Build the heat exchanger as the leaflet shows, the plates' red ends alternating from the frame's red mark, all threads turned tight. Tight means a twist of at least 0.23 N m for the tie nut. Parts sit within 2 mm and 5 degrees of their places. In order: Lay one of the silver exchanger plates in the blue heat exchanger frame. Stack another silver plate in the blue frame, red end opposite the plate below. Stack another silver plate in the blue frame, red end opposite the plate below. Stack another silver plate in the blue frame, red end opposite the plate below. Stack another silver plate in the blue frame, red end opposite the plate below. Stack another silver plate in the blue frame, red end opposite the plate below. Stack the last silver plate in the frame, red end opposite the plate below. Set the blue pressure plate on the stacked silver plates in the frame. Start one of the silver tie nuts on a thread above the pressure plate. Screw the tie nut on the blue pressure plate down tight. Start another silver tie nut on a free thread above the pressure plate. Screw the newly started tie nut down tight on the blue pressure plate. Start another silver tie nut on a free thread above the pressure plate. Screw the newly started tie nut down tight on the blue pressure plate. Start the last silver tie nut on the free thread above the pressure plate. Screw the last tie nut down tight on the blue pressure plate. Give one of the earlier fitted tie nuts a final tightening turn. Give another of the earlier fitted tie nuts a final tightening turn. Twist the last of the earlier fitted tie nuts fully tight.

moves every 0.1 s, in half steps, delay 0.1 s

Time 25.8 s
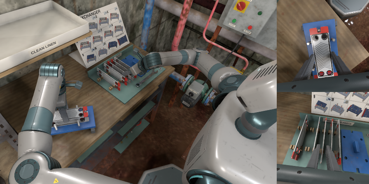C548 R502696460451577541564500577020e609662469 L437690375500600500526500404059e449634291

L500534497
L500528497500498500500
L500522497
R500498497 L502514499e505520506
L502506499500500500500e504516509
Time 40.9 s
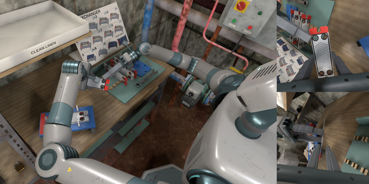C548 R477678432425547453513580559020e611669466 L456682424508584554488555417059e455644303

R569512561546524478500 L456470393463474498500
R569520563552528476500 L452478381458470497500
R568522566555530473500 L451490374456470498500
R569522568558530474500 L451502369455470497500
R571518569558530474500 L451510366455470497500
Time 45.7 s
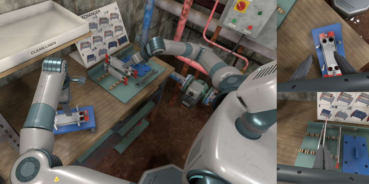C548 R497681456441578519554522581002e612656471 L442682387500599514516514402076e450633294

R420500408442470529500 L549476601541528501500
R420498408442470529500 L550476602541528501500
R424498410442470529500 L550474602541526501500
R426496413445470530500 L550476598541526501500
R431494422448472527500 L546476590538524501500
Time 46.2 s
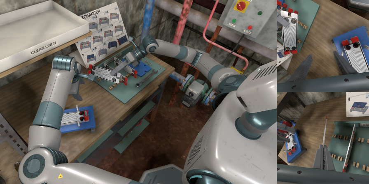C548 R480681438428564473528563573002e608666467 L452677409504591541497541409076e452638299

R444494437459478522500 L537480572531520501500
R459494453469486516500 L527484552523514500500
R478496471482492509500 L517490529
R491496484 L510492513507504500500
hold
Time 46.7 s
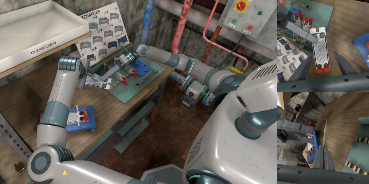C548 R471681427426545450511582557002e602675463 L458674422510582556487557419076e454642302

L502498499
hold
hold
L500502500500500500497
R500496497501500502500 L501508504500500500497
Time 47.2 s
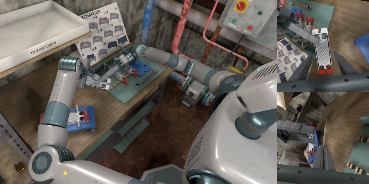C548 R470681427426544449510582556002e602675463 L458674422510582556486557419073e454642302

L503518510
L505528516
L506532521
L506530521
L505524516
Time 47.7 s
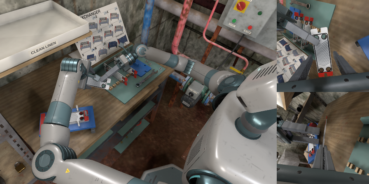C548 R470681427426544449510582557002e602675463 L459679425510582556486557419073e456645305

L503518510
hold
L500504500501500502482
hold
hold
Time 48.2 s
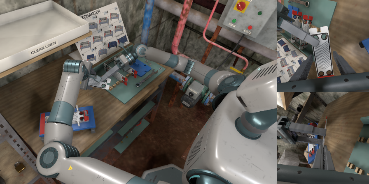C548 R470681427426544449510582557002e602675463 L459682428510582557486557419059e456646306

hold
R500496497500500500518 L500498497500500500494
hold
R503496498
R503498498
R504498499
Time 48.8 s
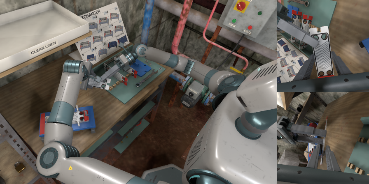C548 R470681427426544449510582557020e602675463 L459683428510582557486557419059e456646306

R511492504 L499498496
R521486511 L494500489
R538480524505502496500 L485498477496498501500
R550480532511506494500 L476492458490494500500
R555486539523512490500 L466478435479486499500e489474486
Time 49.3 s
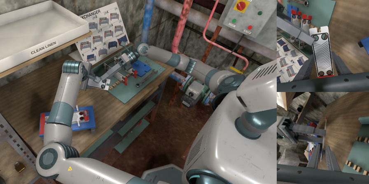C548 R474679430426545450511581558020e607672465 L457683426510583556487556419059e456645305

R556500540535518483500 L459468413470478497500e484456482
R550512540546524478500 L457468394463474498500
R549520541552528476500 L452476381459472499500
R547520542556530475500 L453490372456470498500
R547520542558532474500 L451500369454470500500
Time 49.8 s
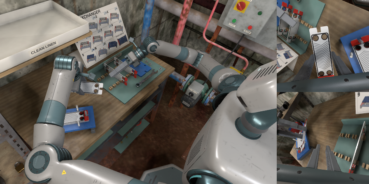C548 R485681438428565477530560574020e613661470 L449678407503593537501537407059e452635299

R548518544558532474500 L452508368454470500500
R548518544558532474500e453500501 L453514370456470498500
R548514544556530475500 L460518385460474498500
R545512539553528477500 L467520407469478499500
R539508531543524480500 L478520439479486499500
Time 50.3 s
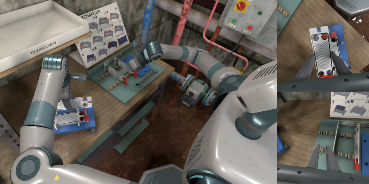C548 R495685448441578522555519581020e605660470 L439681381500600507522507403059e449630293

R529504521532518486500 L488516464
R518502511 L498510484
R510500503509506496500 L501504492498498501500
R504498499 L502500496
hold
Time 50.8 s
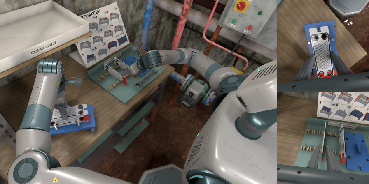C548 R500686452450576541564500577020e599661469 L437684375500600500527500404059e449630292

hold
hold
R497506500 L500500497
R496514501 L502506499
R491528504500498500500 L500514497
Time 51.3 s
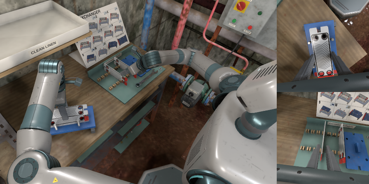C548 R499687452451576542564500577020e599661469 L437684375500600500527500404059e449631292

R489540508 L500522500
R487546510 L500528500
R487546510 L502534499
R489536506 L500536497
R494526505 L500536497
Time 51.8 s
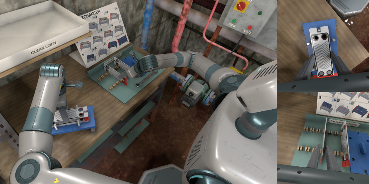C548 R497696454451577541564500577020e601664468 L437691376500600500527500404059e449634292

R496514501 L500528497
L500520497
hold
hold
hold
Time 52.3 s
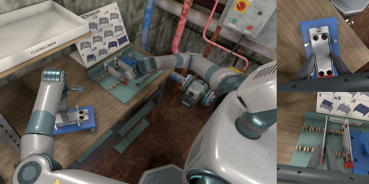C548 R496698455450577541564500577020e601665468 L437695376500600500527500404059e450636291

hold
R502498499500500500480 L503498498499500498517
hold
hold
hold
L500498497
